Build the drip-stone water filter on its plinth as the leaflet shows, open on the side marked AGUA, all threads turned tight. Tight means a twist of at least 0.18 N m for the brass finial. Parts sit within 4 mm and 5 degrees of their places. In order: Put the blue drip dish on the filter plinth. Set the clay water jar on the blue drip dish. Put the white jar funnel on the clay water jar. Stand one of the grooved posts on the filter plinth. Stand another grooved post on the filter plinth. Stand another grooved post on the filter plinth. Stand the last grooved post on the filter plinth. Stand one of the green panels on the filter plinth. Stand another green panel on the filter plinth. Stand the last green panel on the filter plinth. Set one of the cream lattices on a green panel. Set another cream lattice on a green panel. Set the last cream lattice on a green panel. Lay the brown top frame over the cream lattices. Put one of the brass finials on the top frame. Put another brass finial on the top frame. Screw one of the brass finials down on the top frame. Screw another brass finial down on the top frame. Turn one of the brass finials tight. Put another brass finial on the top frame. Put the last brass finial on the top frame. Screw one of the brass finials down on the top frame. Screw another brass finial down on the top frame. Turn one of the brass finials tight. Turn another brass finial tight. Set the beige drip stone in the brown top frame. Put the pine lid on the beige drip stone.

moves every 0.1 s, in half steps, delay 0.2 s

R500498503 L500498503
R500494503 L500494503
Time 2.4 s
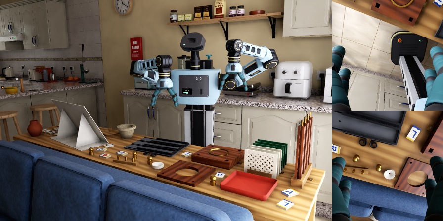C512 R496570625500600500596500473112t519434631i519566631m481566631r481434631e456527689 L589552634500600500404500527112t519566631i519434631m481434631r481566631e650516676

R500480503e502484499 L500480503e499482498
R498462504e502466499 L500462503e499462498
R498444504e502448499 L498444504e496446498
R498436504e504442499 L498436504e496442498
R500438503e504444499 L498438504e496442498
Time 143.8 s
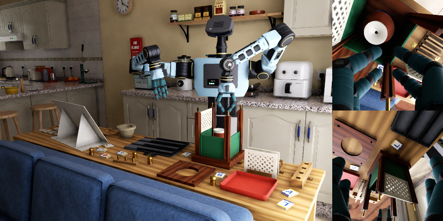C512 R493556613521598498510500600112t519434631i519566631m481566631r481434631e456523683 L575575600499600500600501491015t518516631i519484631m481484631r481515631e644487611

L574544433502454499500e570568474
L568546426500454497500e560574475
L558544418499454498500e548574477
L550544414499454498500e536576477
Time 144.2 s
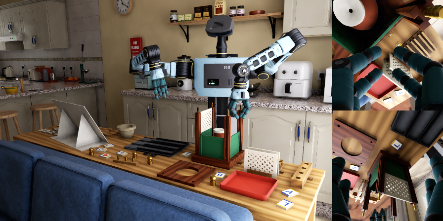C512 R493556613521598498510500600112t519434631i519566631m481566631r481434631e456523683 L588582591499600500598501518015t518516631i519484631m481484631r481515631e657495607

L542542408499454498500e521568479
L537540405499454498500e509564479
L534540402497454500500e499558480
L531540402497454500500
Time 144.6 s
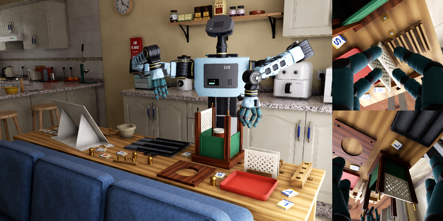C512 R493556613521598498510500600112t519434631i519566631m481566631r481434631e456523683 L597590577499600501590500543015t518516631i519484631m481484631r481515631e664507604

L530540403497454500500
L530538406499454498500
L526534414497458500500
L522528428497466500500
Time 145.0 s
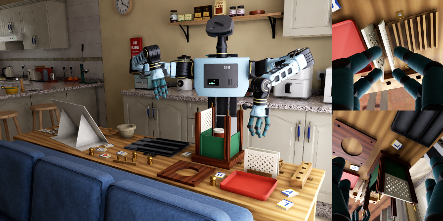C512 R493556613521598498510500600112t519434631i519566631m481566631r481434631e456523683 L602596562500600501577500563015t518516631i519484631m481484631r481515631e663516600

L515518453497478500500
hold
hold
hold
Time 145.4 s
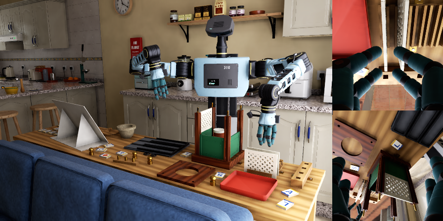C512 R493556613521598498510500600112t519434631i519566631m481566631r481434631e456523683 L607602547500600501560499580015t518516631i519484631m481484631r481515631e659521598

hold
hold
L503514500
L506528500
